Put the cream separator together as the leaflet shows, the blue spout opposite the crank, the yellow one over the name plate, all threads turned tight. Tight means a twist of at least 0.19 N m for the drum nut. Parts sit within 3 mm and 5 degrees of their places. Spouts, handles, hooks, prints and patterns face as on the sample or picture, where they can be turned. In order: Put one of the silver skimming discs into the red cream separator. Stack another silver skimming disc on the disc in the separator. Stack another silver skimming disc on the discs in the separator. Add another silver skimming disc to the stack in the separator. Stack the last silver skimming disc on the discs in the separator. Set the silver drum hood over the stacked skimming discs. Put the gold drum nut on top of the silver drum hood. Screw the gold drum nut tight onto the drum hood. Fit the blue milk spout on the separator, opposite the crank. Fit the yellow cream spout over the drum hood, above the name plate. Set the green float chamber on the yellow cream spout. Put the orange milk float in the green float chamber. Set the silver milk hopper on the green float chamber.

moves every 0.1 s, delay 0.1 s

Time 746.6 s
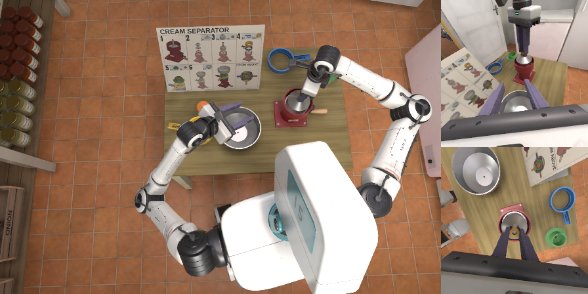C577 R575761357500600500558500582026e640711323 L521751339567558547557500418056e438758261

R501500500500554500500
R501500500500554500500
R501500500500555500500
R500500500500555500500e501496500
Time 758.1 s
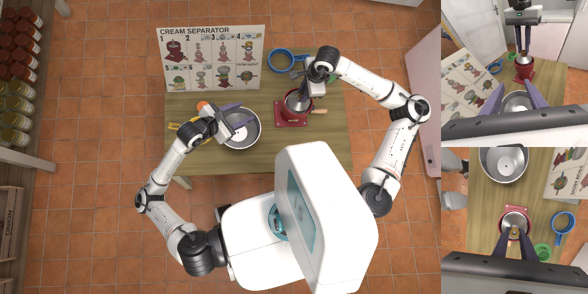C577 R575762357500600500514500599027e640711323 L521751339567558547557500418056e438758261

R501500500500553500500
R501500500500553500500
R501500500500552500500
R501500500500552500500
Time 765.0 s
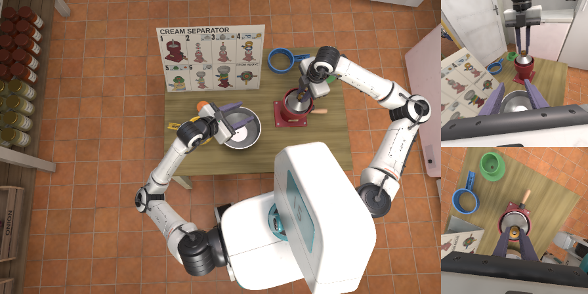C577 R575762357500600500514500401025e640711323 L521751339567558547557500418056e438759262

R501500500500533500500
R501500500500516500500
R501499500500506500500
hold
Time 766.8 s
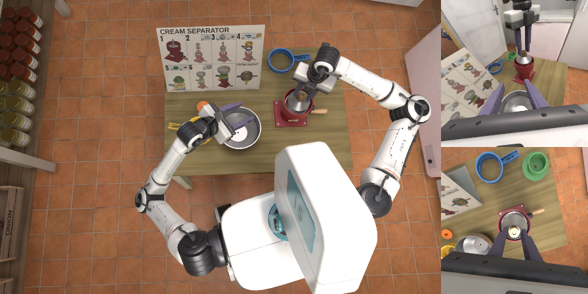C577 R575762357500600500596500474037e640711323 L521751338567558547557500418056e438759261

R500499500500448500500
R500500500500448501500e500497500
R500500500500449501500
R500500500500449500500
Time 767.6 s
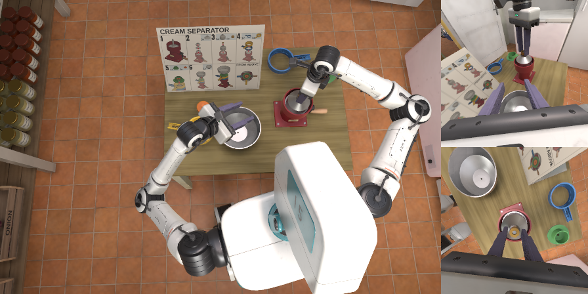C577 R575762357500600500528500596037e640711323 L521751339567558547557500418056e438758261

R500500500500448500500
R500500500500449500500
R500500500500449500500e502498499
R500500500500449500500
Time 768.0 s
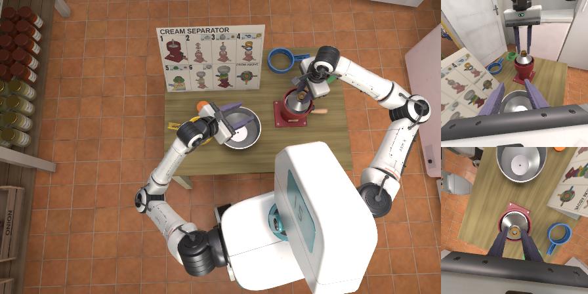C577 R575762357500600500452500588037e640711323 L521751339567558547557500418056e438758261

R500500500500449500500
R500500500500451500463
R500500500500463500500
R500500500500477500500
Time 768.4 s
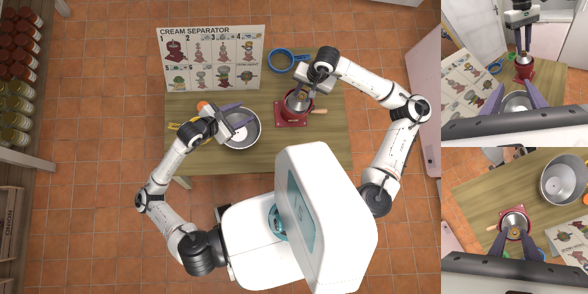C577 R575762357500600500406500533037e640711323 L521751339567558547557500418056e438758261

R499500500500490500500
R500500500500501500500
R500500500500518500500
R500500500500534500500
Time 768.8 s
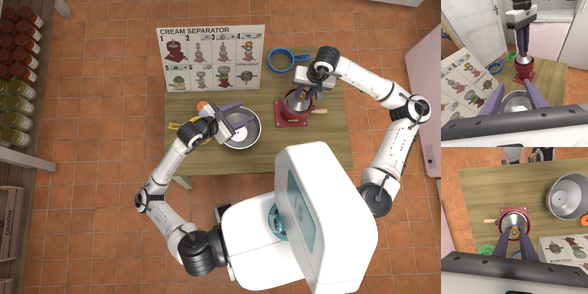C577 R575762357500600500403500525026e640711323 L521751339567558547557500418056e438758261

R500500500500544500500
R500500500500549500500e500498500
R500500500500551500500
R500500500500552500500
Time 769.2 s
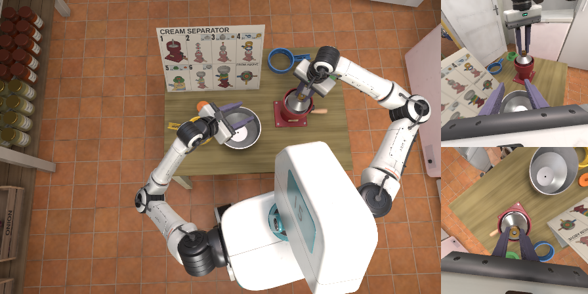C577 R575762357500600500440500580026e640711323 L521751339567558547557500418056e438758261

R500500500500552500500
R500500500500552500500
R500500500500552500500
R500500500500552500500e501496500
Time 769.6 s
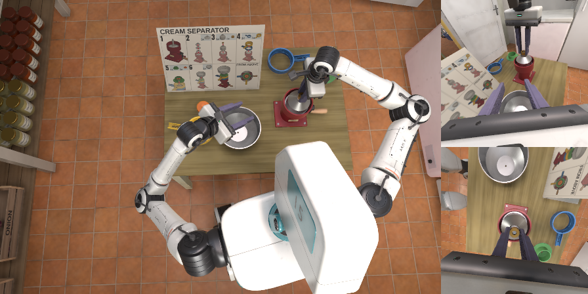C577 R575762357500600500514500599026e640712323 L521751339567558547557500418056e438758261

R500500500500552500500
R500500500500552500500
R500500500500552500500
R500500500500552501500
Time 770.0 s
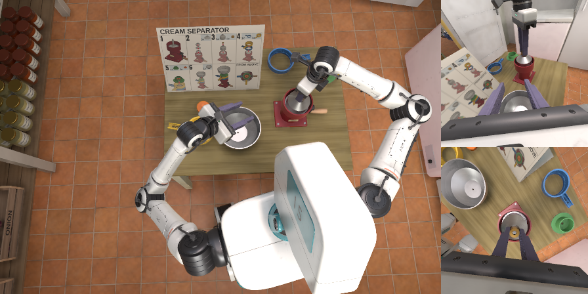C577 R575762357500600500580500560026e640711323 L521751339567558547558500418056e438759262

R500500500500552501500
R500500500500552500500
R500500500500552500500
R500500500500552500500
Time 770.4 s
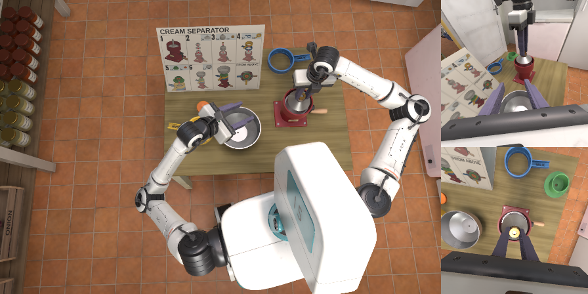C577 R575762357500600500599500485026e640711323 L521751339567558547557500418056e438759262

R500500500500552500500
R500500500500549500500
R500500500500534500500
R500500500500519500500
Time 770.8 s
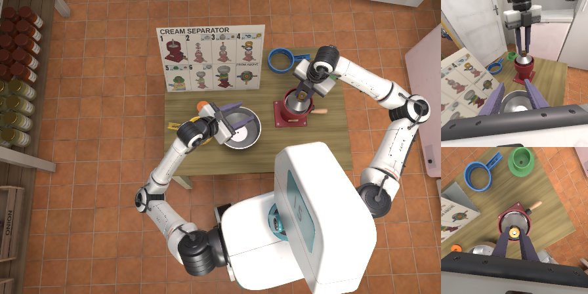C577 R575762357500600500565500424028e640712323 L521751339567558547557500418056e438759262

hold
R500500500500503500500
hold
hold
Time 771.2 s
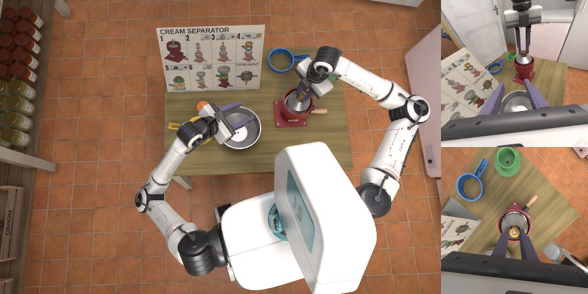C577 R575762357500600500557500418027e640712323 L521751339567558547557500418056e438759262

R500500500500501500523
hold
hold
hold
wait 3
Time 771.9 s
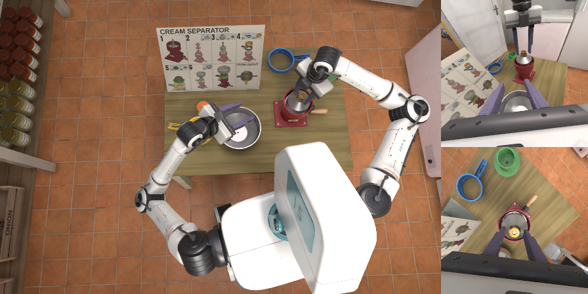C577 R575762357500600500556500417050e640712323 L521751339567558547557500418056e438759262

hold
R500490500 L494506502500503500478
R500480502500500500484e498486502 L486513504500506501500
R499476514502500498500e493478504 L476522506499510503500
R499479527503500496500e484473508 L470528508499514504500
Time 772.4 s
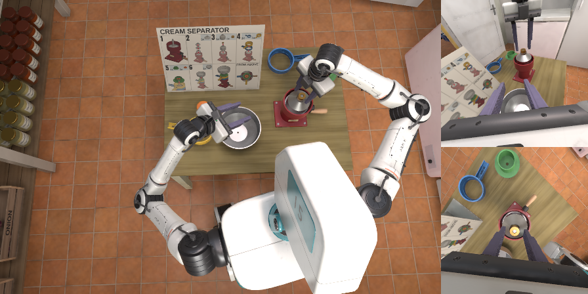C577 R575757358500600500556500417050e638706324 L516755340569559542552501415034e436758259

R499496539503500495500e479481510 L466532510499516504500
R499515546504500494500 L465533510499516504500
R499528546505499495500 L464533510499516504500
R499534544505499495500 L464533510499516504500
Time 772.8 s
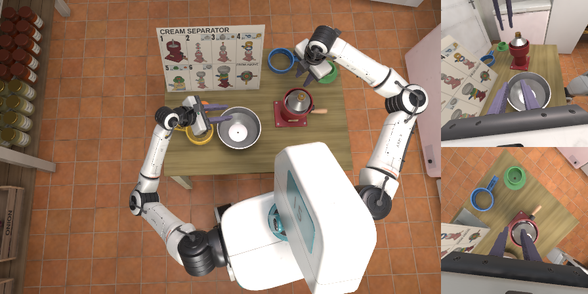C577 R574757375508600505556499417034e628703329 L501769344574563524530501405034e434755261

R499535544505500495500 L464534510500516505500
R499536543505500495500 L463534510500516505500
R499538541505499495500 L463533510499515505500
R499539538505499495500 L466530509499514505500
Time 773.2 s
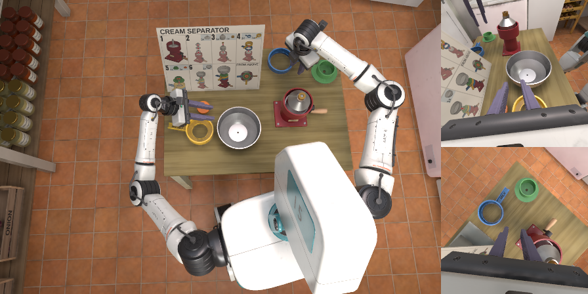C577 R574772394516598510557499418034e614708333 L485783348574567505506501400034e437748272

R499543531504500496500 L474523507500510504500
R499544523503500497500 L483515504500506503500
R500536513 L491509502500503503500
R500525505 L496503501
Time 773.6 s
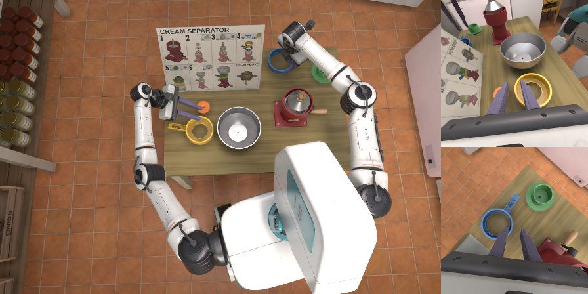C577 R574790406521597514557499418034e600716334 L476791350571570494492500400034e442741281

R500514501 L499501500500500501500
R499506500
hold
R500501500
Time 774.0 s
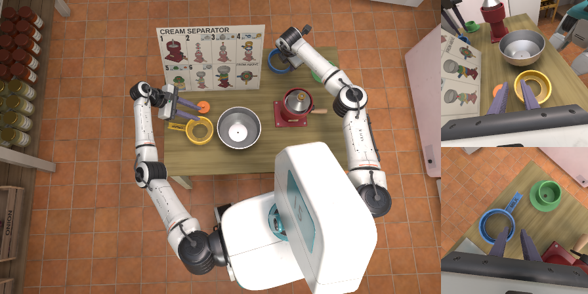C577 R574795407521597515557500418034e599718334 L475792350570571494491500400034e442741281

hold
hold
hold
R501506501
R503512502
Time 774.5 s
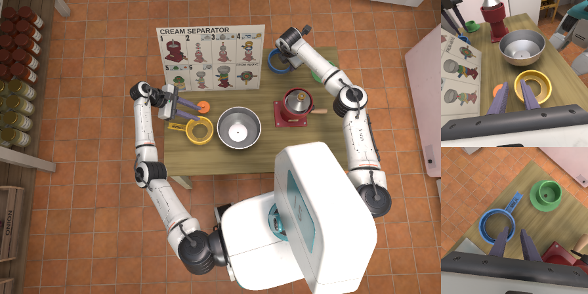C577 R574796407521597515557500418034e599719334 L475792350570571494491500400034e442741281

R503516502
R502517502
R501515501
R501511500500500500466
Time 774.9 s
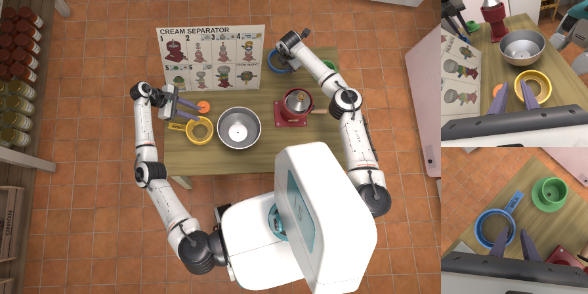C577 R575803408521597515557500418034e596722333 L475792350570571494491500400034e442741281

R501507501
R500503501
hold
hold
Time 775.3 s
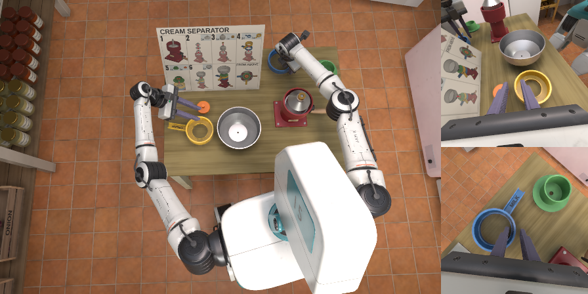C577 R575805408521597515557500418009e595723333 L475792350570571494491500400034e442741281

hold
hold
hold
R500490500
R500480499500499500500
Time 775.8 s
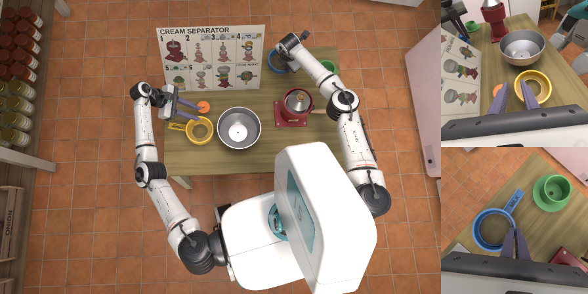C577 R575803408521597514557500418006e596723333 L475792350570571494491500400034e442741281

R500469496500494500500 L500500500
R501464490500488500500
R501462484500480500500
R500463480500473500500
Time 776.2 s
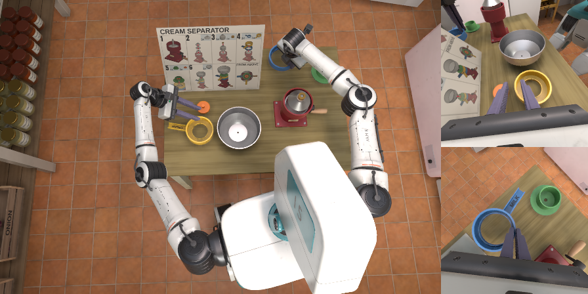C577 R575789404518596519571500430006e611715334 L475792350571571494491500400034e442741281

R499463477499471500500
R499464476499470500500
R499464476499470500500
R499464477499470500500
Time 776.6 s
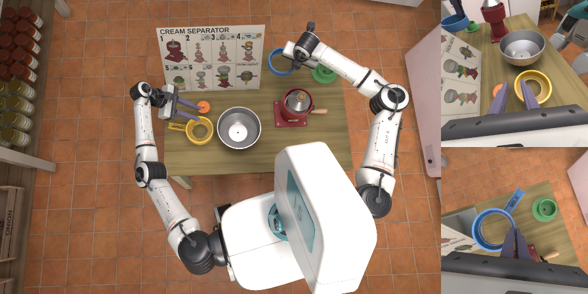C577 R575773394509596525595500467006e628708329 L475792350571571494491500400034e442741281

R499463476499470500500
R499463476499470500500e523484488
R499463476499471500500
R498464475500471500500
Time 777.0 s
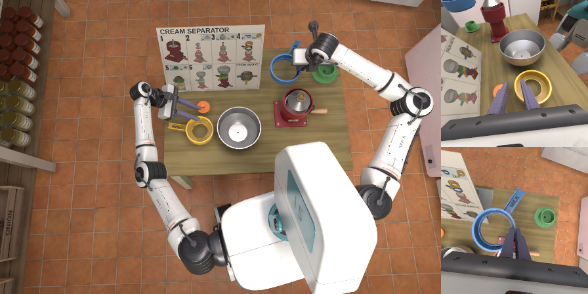C577 R575756383497597526599500512006e638701324 L475792350571571494491500400034e442741281

R496467475500470500500
R495471476499470500500
R494482483499471500500
R494494492500471501500
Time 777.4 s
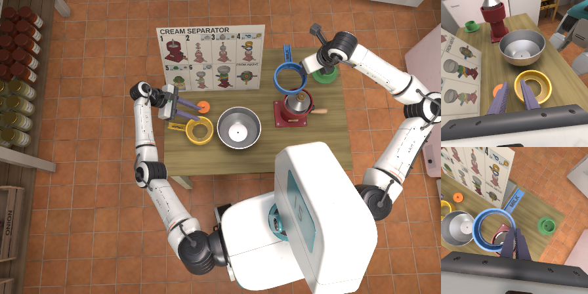C577 R573745373486597522584499554006e644699320 L475792350571571494491500400034e442741281

R495500496500471500500
R497501497500471500500
R497500498500470500500
R497500498500470500500
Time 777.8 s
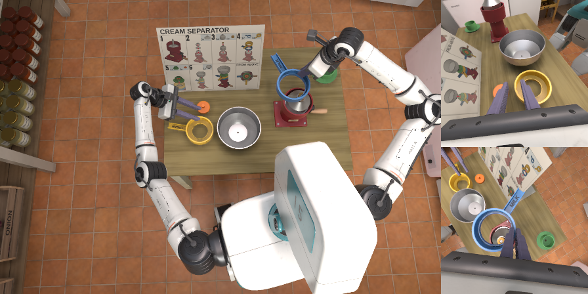C577 R571745372478597514552500585006e644700320 L475792350570571494491500400034e442741281

R497501497500471500500e496501503
R497502497500471500500
R498502497500470500500
R498502497500470500500
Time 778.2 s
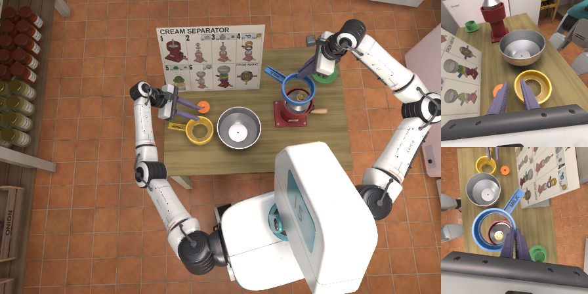C577 R570745371474597502509500600006e642701322 L475792350570571494491500400034e442741281

R498502497500471500500
R498503498500471500500
R498504498500473500500
R498506498500476500500
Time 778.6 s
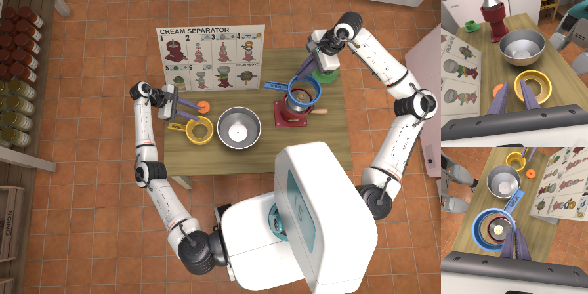C577 R569747370476597491466500594006e637702325 L475792350570571494491500400034e442741281

R498511498500486500500e496501502
R499515499
R500511500
R500505500500500500500
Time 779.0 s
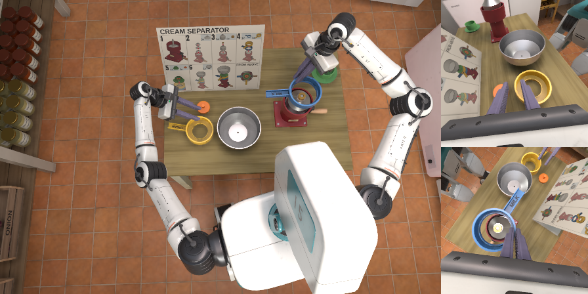C577 R568752369477597488455500589006e636704326 L475792350570571494491500400034e442741281

hold
hold
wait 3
R499508500
R499517500
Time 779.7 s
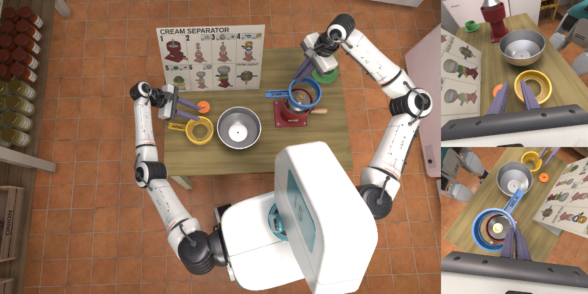C577 R568752369477597488455500589006e636704325 L475792350570571494491500400034e442741281

R500524500
R500527500 L500501500
R500524500 L504507499
R500519500 L509515499
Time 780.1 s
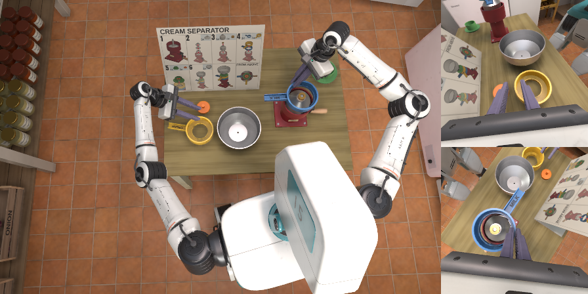C577 R568763369477597488455500589006e637709325 L475792350570571494492500400034e442741281

R500513500 L509519499
R500509500 L507519499
R500506500 L505518500
R500505500500500500510 L503516500500500500466
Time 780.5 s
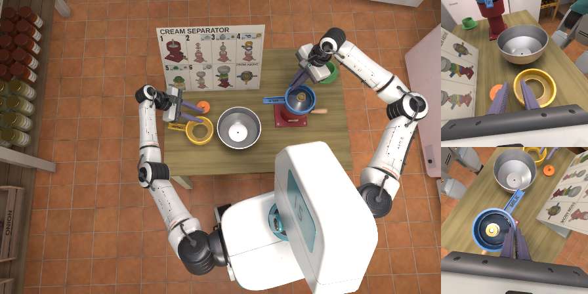C577 R568769369477597488455500589006e637711325 L479800350571571494491500400034e445744281

R500503500500500500509 L501509500
L501504500
R500501500
hold
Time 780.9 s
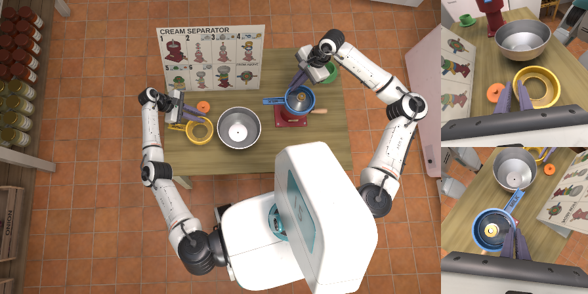C577 R568769369477597488455500589014e637711325 L480804350571571494491500400008e446744281

R500501500
hold
hold
hold
R500491500 L499492500
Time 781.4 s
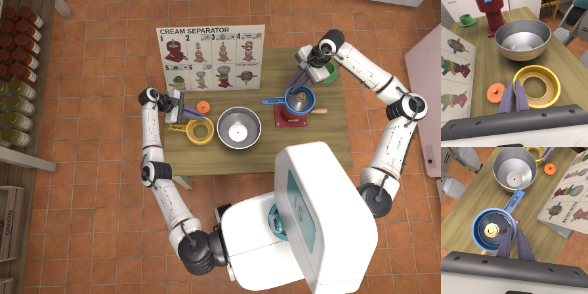C577 R568770369477597488455500589015e637711325 L480804350571571494491500400007e446744281

R500481500 L499481500
R500473501 L499468500
R500472502500500500540 L498460499
R500476505500503501540 L500457499500499500500e490495496
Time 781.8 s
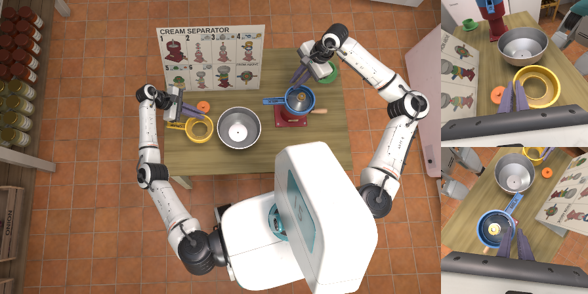C577 R568760370477597488455500589015e637707325 L479792350570571494492500400007e441742279

R501482508500506502540 L504457499500497499500
R501487510499511504535 L510459499499491499500
R500491511499515505500 L515461499499486499500
R500493513499517506500 L518463498500484499500
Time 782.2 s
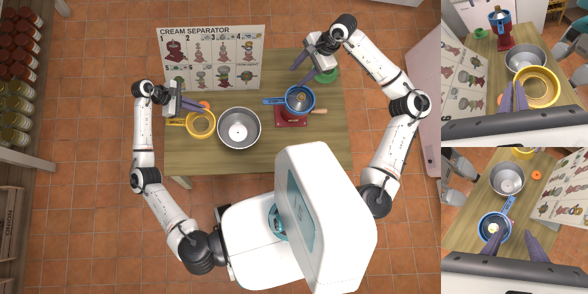C577 R568753374470595492469499595060e638706325 L483774349570571503504500400007e436743274

R500494514499518506500 L519462498500483499500
R501495515499518506500 L519462498500483499500
R501495515499517506500 L518463498500484499500
R501495515500516506500 L517465498499484499500
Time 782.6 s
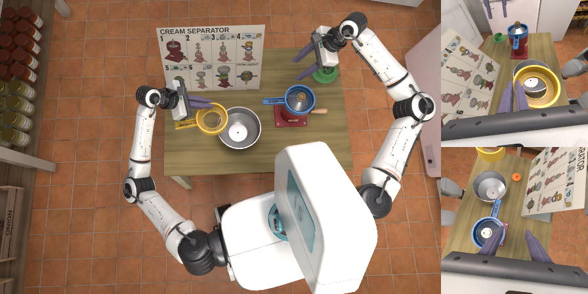C577 R569751380460592499496499600060e640706323 L491758349567571522530501405007e431744269

R501496515500515505500 L516467498499485499500e499497501
R501496511500512504500 L512474498500489499500
R500497508500508503500 L508484499500493499500
R500499504500504501500 L504492500499496500500
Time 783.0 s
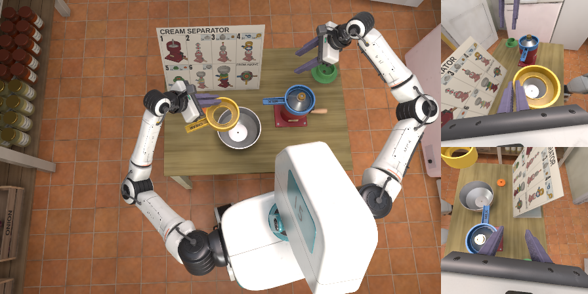C577 R569749385455589507514500599060e642707322 L496746348563570533546500411007e431743269

hold
hold
R500500500500500500500
B500500499
B500500489
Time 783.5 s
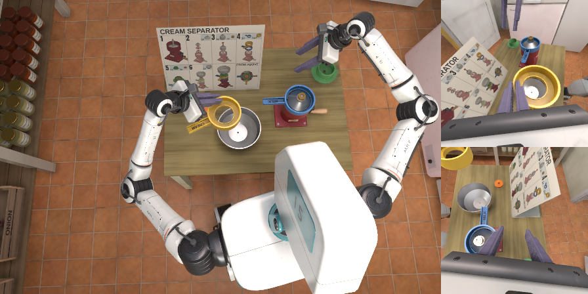C577 R569749386455589507516500599060e642707322 L497746348562571533547500412007e431742270

B500500472
R502500500 B500500456
L502500500 B500500446
B500500445
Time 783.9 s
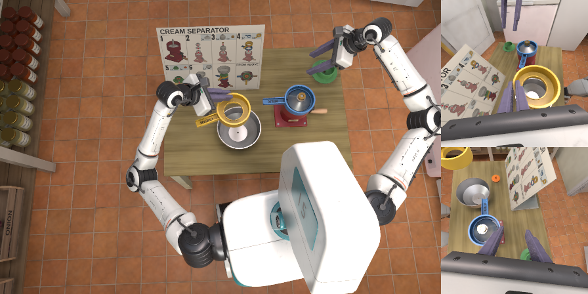C577 R588749382457589512527500596060e653707309 L511746353566571526536500407007e437742283

R500499499 B500500453
B500500468
R499500500 B500500486
R498500501 L498499500500500499500
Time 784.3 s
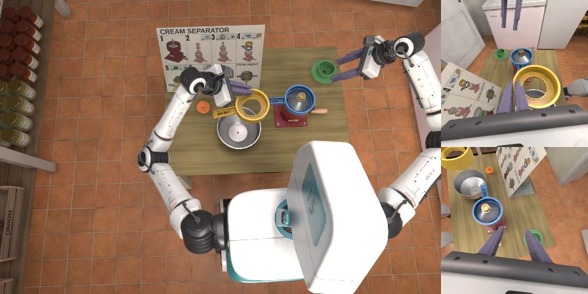C577 R604749376458589517537500593060e661707297 L525746356568571519527500404007e443742294

hold
hold
hold
R503507505501502502540 L506498501500495500500
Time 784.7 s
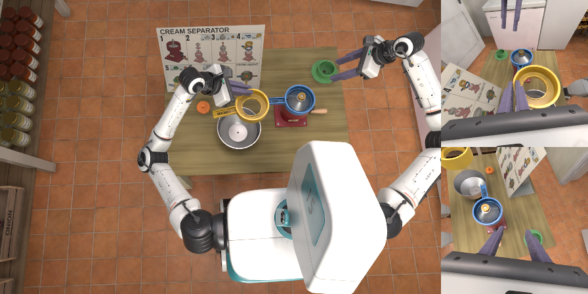C577 R603749376458589517537500593060e660707298 L524746356568571519527500404007e443742294

R505516511503504505540 L514496501500488500500
R509527518505507508540 L522495502500481500500
R511535524507510510540 L527495503500476500500
R513539527508511512540 L530495503499473500500
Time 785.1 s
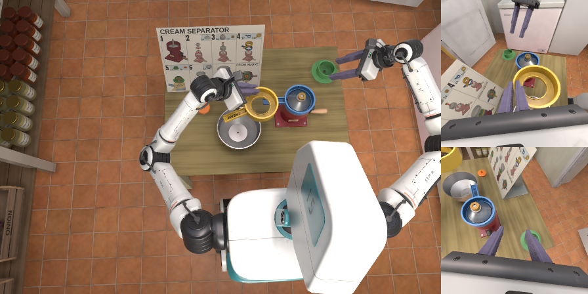C577 R606760384451583527546498589079e663713295 L533744357560571537552500414007e446743296

R514539528508511512525 L529496502499471500500e531500518
R515540528508512512500 L527498502500470499500
R514539528508512512500 L526499503500470499500
R514538528508511512500 L524500502499471500500e540481523
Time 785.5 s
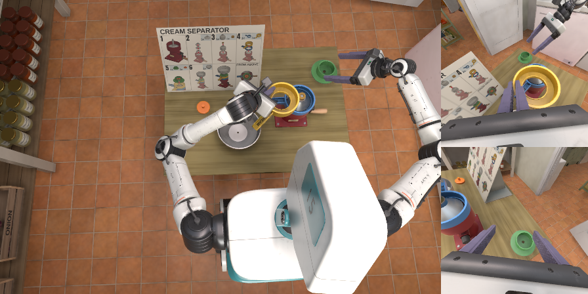C577 R612777396443569545561499579104e663725292 L545743358539571559584500445007e462742304

R514536526508510511500 L522501501499471500500e537468524
R511528519506509508500 L520503501500471499500e538463521
R507517512504506505500 L520505500500471499500e544464516
R503508507 L519509499499472499500e547466511
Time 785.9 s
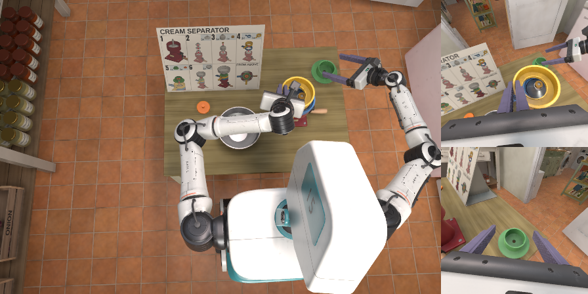C577 R617789404441557558570500571104e659735292 L554744359509571570599500487007e480727313

R501503503501501500500 L517512498499475499500e545473505
L512514498500484499500e530485501
R500500500 L507514499500494499500e510489501
L503510500e501493501
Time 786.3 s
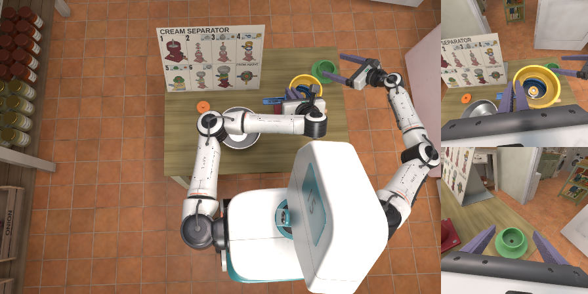C577 R618790405442556559571500571104e659736293 L560750358491570570599500512007e493719314

L501503500e499493501
L500501499e499492501
L500500500500500500500e499492501
hold
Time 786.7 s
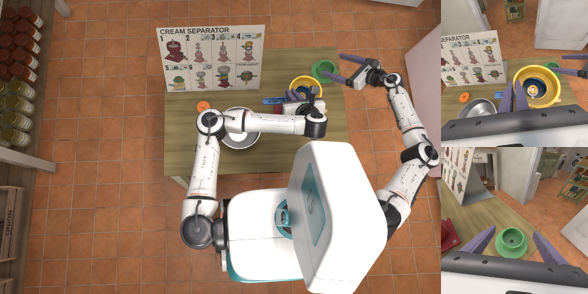C577 R618790405442556559571500571104e658736293 L560751358491571570599500512007e492715315

hold
hold
L500507500500501500500e498495501
R499501500 L500514500501502501500e497492501
R497510502 L500518501e497492501
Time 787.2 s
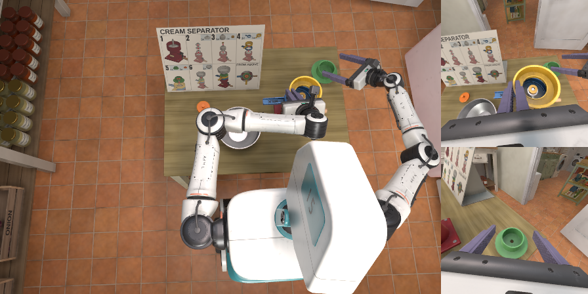C577 R618791405442556559571500571104e659736293 L560754358491570570599501511007e491713315

R495518504e488508507 L500518500e499493500
R494524505e484510508 L499515500499500500500e500495500
R494522506e483510509 L500509500e501495500
R494522505e484510508 L500507500e501496500
